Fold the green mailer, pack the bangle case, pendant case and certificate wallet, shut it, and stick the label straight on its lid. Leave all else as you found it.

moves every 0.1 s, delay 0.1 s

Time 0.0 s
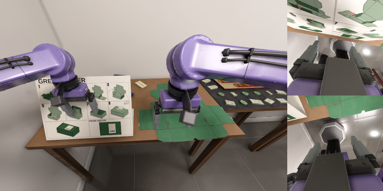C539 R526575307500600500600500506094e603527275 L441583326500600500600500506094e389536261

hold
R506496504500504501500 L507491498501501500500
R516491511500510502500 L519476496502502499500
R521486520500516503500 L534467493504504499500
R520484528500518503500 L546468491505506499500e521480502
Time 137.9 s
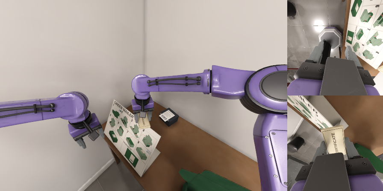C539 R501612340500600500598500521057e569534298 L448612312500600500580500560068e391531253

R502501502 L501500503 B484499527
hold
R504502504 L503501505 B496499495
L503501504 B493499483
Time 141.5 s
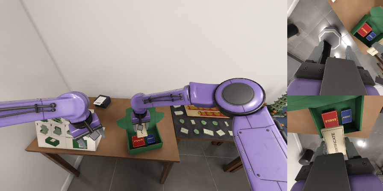C539 R498640344501600500598499521057e563547307 L448612312500600500580500560068e392530256

R490561519e479545513
R491558518e480545510
R495541512
hold
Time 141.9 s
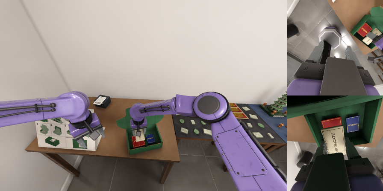C539 R495664350500600499597500523057e554566312 L448612312500600500580500560068e392530256

hold
R500500500
hold
R500503501
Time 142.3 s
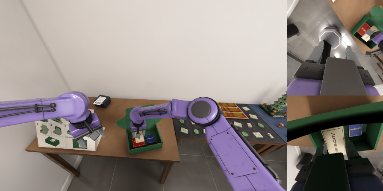C539 R494667351500600500597500523057e554567312 L448612312500600500580500560068e392530256

R497515501
R495529500
R495539499
R497540499
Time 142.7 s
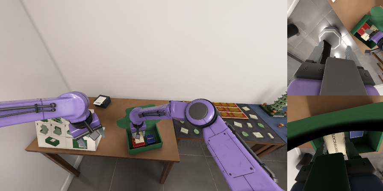C539 R493671351500600500597500523057e552570312 L448612312500600500580500560068e392530256

R499533500500500500500
R500525500
R500514500
R500506500500500500511
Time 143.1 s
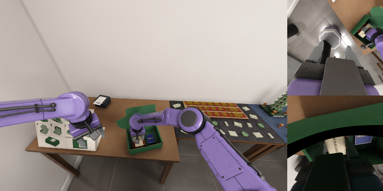C539 R493684351500600500597500523057e548579312 L448612312500600500580500560068e392530256

hold
hold
hold
hold
hold
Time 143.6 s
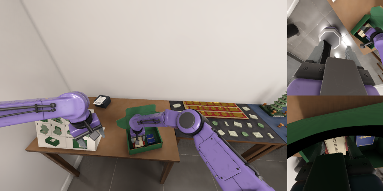C539 R492685351500600500597500523068e547580312 L448612312500600500580500560068e392530256

R501487499e507492502 L502493509501505500500
R500475500 L503488518502511499496
R500465500 L504490523504517499500
R501463499 L504497523504520498496
R509459492500498501500 L503504521505521498500e494515512
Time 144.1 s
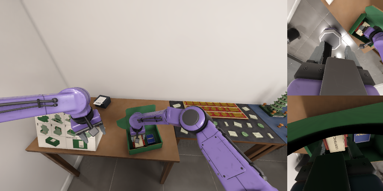C539 R492677351500600500597500523068e550573312 L449610318501600503587498549060e392532259

R516456485501494501496 L503506520505522498496e493517512
R524459480501488503500 L503508519505522498500
R529465479502483504494 L504507519505522498496
R533471481502480505500e550473492 L504508520505522498500
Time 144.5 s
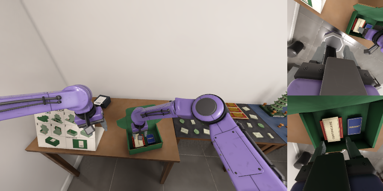C539 R498662346498600502595502531059e562559311 L450611325505600507597494524052e390537264

R535474484502478505496e553480490 L505508520505522498497
R536475489502478505500e554487488 L504509520505522498500
R536474495503478505495e554492485 L504509519505522498496
R536473502503478505500e552497484 L503508519505522498500
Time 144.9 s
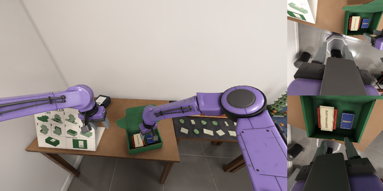C539 R510653341491599503584506554050e581552307 L452614332510599511600491497045e389542268

R535473508503478504495e549502483 L504508518505522498496
R533473515502478504500 L504508519505522498500
R530473520502478505495 L504509519505522498496
R526472526502478505500 L504508519505522498500
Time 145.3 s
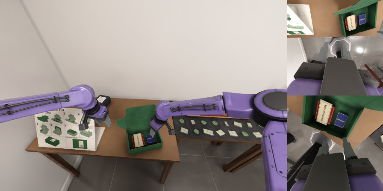C539 R522643344484599504566508575040e597554301 L453617339515598513595490470037e388547272

R523473528503478505497 L504507519505522497500
R521474531503478505500 L504507518505522498500
R519475533503478505500 L504507519506522498500
R517475535503478505500 L504508519506522498500e501517512
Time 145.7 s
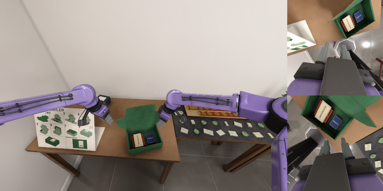C539 R529635353478597502546509588037e602556299 L454619344521597514585489448037e388550275

R514475536503478505500 L504508519505522498500
R512476537503479505500 L503508518505522498500
R510477538503479505500 L503508518505522498500
R510479539504479505500e479512516 L503509517505522497500
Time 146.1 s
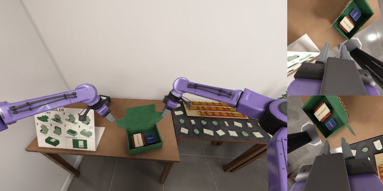C539 R535625367471596498518508598037e600560302 L456623352527595513565492424037e390556280

R508483539504478505500e473515518 L504510517505523498500
R506497534504478505500e472520518 L504511516505523498500
R504513527503479505500 L504513516505522498500
R502534514503483504500 L503520516504520498500
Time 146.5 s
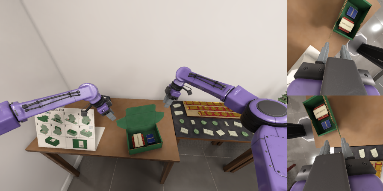C539 R538620379466594494494505600037e592564307 L457626357532594511544495410037e391560283

R501546503502488503500 L503525515504518498500
R500538497 L502521510503512499500
hold
R500504498501499500500
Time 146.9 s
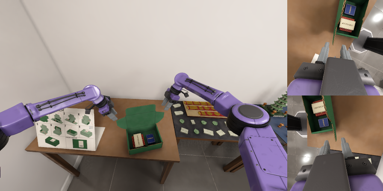C539 R538634381464593490477502597037e588573309 L458634362537593507523498403037e394566288

hold
hold
hold
hold
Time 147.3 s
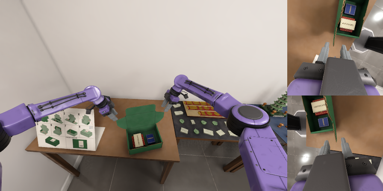C539 R538634382464593490476501597037e589573310 L458634362537593508522499403037e395566288

R501501501 L501500501
L502500501
hold
hold
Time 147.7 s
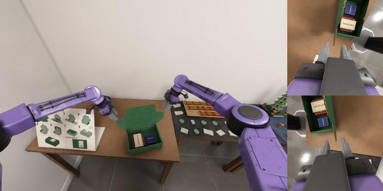C539 R538634382464593490476501597037e588573310 L458634363536593508522499403037e395566289

hold
hold
Re502508500
Re503514500
Re504517499
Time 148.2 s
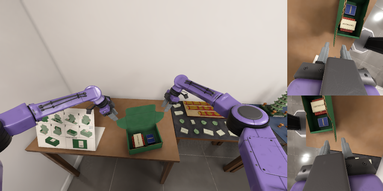C539 R538634382464593490476501597037e589574310 L458634363537593508522499403037e395566288

Re503517500 L500500500
Re501517499 Le500501500
hold
hold
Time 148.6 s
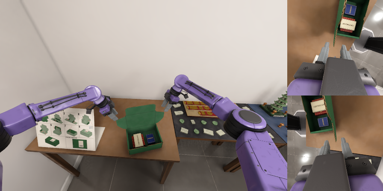C539 R538634382464593490476501597037e590580309 L458633363537593508522499403037e395566288

hold
hold
R495514498500501500500 L505514502
R489527496499502500500 L510528503499499500500
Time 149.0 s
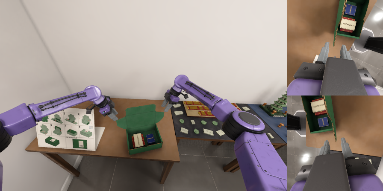C539 R538635382464593490477501597037e590581309 L458634363537593508522499403037e395567289

R486536495499502500500 L513537503e510518511
R487532497e495516500 L513533504
R491522498 L509521502
L504510500
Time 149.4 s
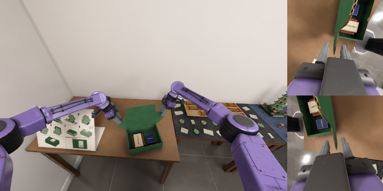C539 R533646380464593490478502598037e588586309 L463646364536593507523498403037e399572292

hold
hold
hold
R500500500500500500463 L500500501500500500463
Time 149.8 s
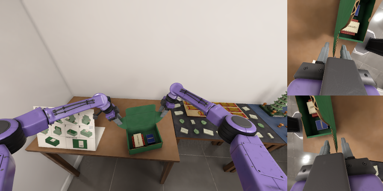C539 R533647380464593490478502598037e588587310 L463647364536593507523498403037e399573293

hold
hold
hold
hold
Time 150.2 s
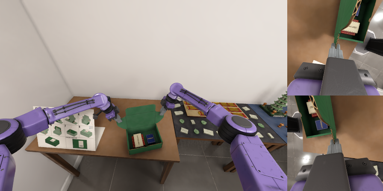C539 R533647380464593490478502598002e588587309 L463647364536593507523498403002e399573292

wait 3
R500499499 L500499499
hold
hold
L500499499
hold
hold
R500499497500509500507 L501499497500492500507
R500499494500517500500 L502499494500484500500
R500499491500523500500 L503499492500477500500
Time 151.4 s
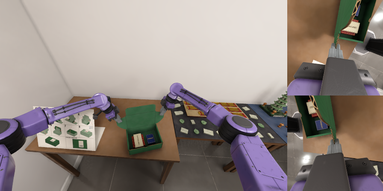C539 R533647379463593492483502599002e591586308 L463647363536593509528498404002e398571291

R500499490500523500500 L504499491500476500500
R500499490500524500500e523495489 L505499491500476500500
R499499491500524500500e520495490 L505500493500476500500
R498499492500524500500e516496492 L505500493500476500500
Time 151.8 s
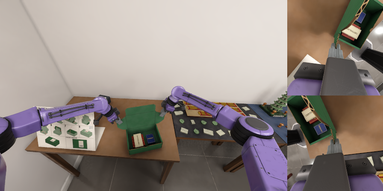C539 R533646377463593503512501599003e600584305 L464646361532593519554499416002e396566290

R497499492499524500500 L506499494499476500500
R497499492499524500500 L506499493499476501500e509483502
R497500491499524500500 L507500494499476501500
R496500492500524499500 L507500495500476501500
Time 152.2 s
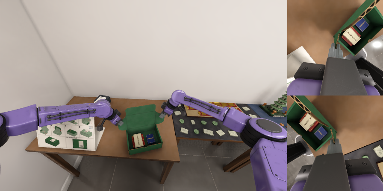C539 R533647374465593512537501593003e603582302 L466646359526593526574499432003e398561290

R495500493500524499500 L507500495500476500500
R495499493500524499500 L508500496500476500500
R494499493500523500500e499493501 L508500496499477500500
R494499493500523500500e499495501 L508500497499477501500
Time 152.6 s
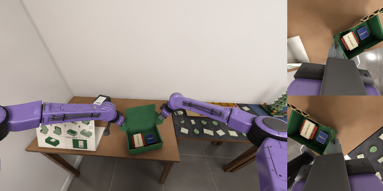C539 R531646372471593522562501578003e605578301 L468646357517593533590499457003e404554291

R493500494500523500500e496494503 L508500498499477501500e524487507
R493500495500524500500e493491504 L509500498500476501500e526488507
R493500495500524500500e490491506 L509500498500476500500
R492499496500524500500e488491507 L509499499500476500500
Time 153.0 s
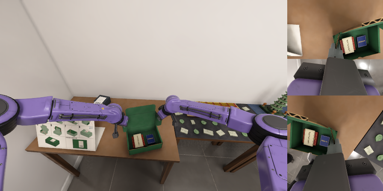C539 R529647370479593530582500557003e604576302 L471647356506593535599500484003e412549294

R492499496500523500500e486492508 L508499500500477500500
R493500496501522500500e487492507 L508500499502478501500
R494502493503520501500e492494504 L508502497504481501500
R498506487510514503500e505499497 L508506489511487502500
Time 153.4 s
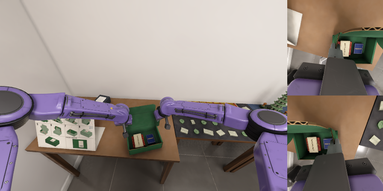C539 R527647368488593535595500531003e600573304 L474647356496593536599500513003e422546296

R502509480516507504500e517504490 L507510481517494503500
R505514475521501505500e525513485 L506514475522499505500
R506517474522500505500e525519485 L505517474523500505500
R505520477522500505500 L505521477523500505500
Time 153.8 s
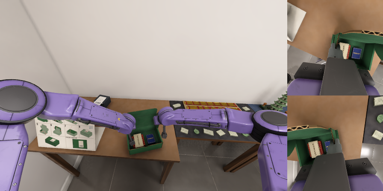C539 R527649363490585551598500520003e604573302 L476649351488585551597500524003e433540295

R504522480522500505500 L504523480522500504500e539519512
R503524483520500505500 L505524482520500504500e508546522
R502523486519500504500 L506524485518501503500e462584529
R501519490515500503500 L503519490515500502500e439594525
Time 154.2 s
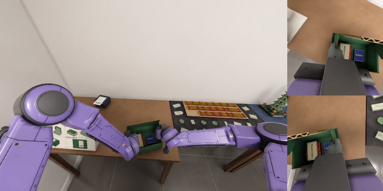C539 R528657355484565574598501520003e610586297 L478657343483565574597500523003e440554303

R499512494 L499512496509500501500e452570512
R498505497504499500500 Le477534502
L499501501501500500500
hold
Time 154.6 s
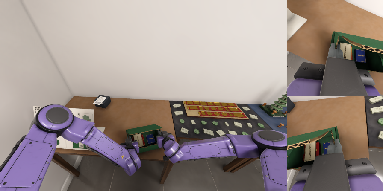C539 R529660352483556581598502520003e612590295 L479660341482556581597499523003e430571305

hold
L500500501500500500517
hold
hold
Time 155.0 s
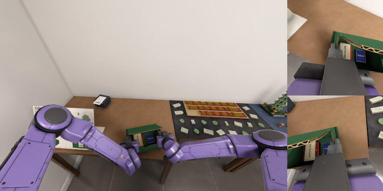C539 R529660352482556581598501520003e611589296 L479660341482556581597498523020e429571305

hold
L501496492e495504500
L505488476e480520498
L500481466498501499500e459532492
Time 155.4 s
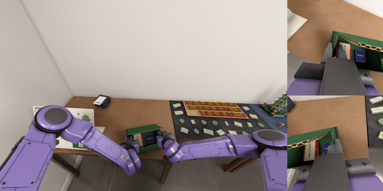C539 R529660352482556581598501521003e611590296 L479660340482556581597498523020e429571305

Re501502499 L483482468495502495500e438526481
L469484480491504491494e428503471
L466488492488505487500
L473491504486506485490
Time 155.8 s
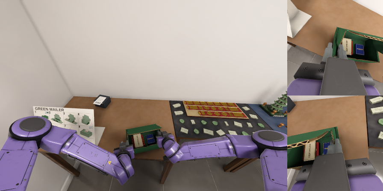C539 R529660353482556581598501521003e611590296 L473654330488563577598493520020e411579300

L483493516485507484500
L489494526485507484488
L494495531485507484500
L496496533485507483495
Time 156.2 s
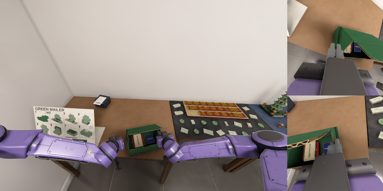C539 R529660353482556581598501521003e611590296 L467652337509577563596477515005e390570285

L499497533484508483500
L500497532484508483500
L502497533485507483500e504491502
L504497533485507483500e507498507
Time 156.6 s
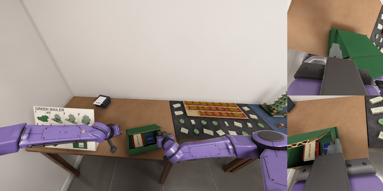C539 R529660353482556581598501521003e611590296 L466651347528583548592462513000e388567281

L507497534486507484500e508511511
L510499533486507484500
L515502530485507483500
L523506523486507483500
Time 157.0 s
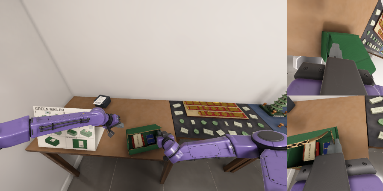C539 R529660352482556581598501521003e611590296 L469650360549583528583446514000e391572286

L533511513488507485500
L534515502491505489500
L525518491
L513516487
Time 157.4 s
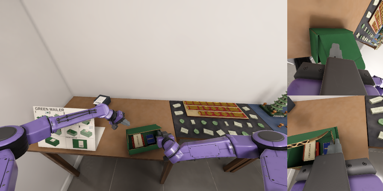C539 R529660352482556581598501521003e611590295 L478654363562577515576437516000e397580292

L504510489
hold
hold
L500500500
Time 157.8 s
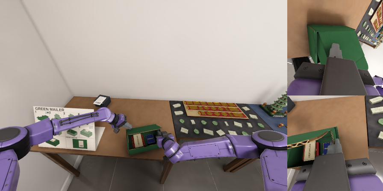C539 R529660353482556581598501521003e611590296 L480658360562577514575436517000e398582292

hold
R500501501500500500518
hold
hold
hold
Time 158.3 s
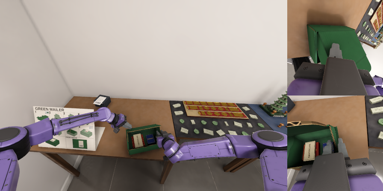C539 R529661353482556581598501521021e611590296 L480657360562577515575436517000e398582292

R502495492
R505486476
R508477468499499499500
R511469473498495497500
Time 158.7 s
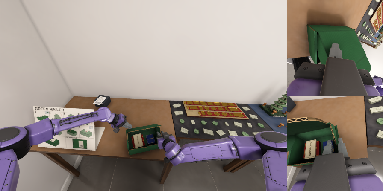C539 R530658348482556581598501521021e613590294 L480657360563577514575436517000e398582292

R509467485496490494512
R502469493495485491500
R495472497494483489512
R491474498493482487500
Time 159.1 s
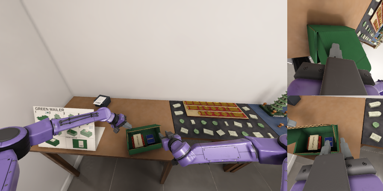C539 R532647342477561576594495533042e620582288 L480657360562577515575436517000e397582292

R489475498492481487510
R488476497492481487500
R488477496493481488510
R488477494493481488500
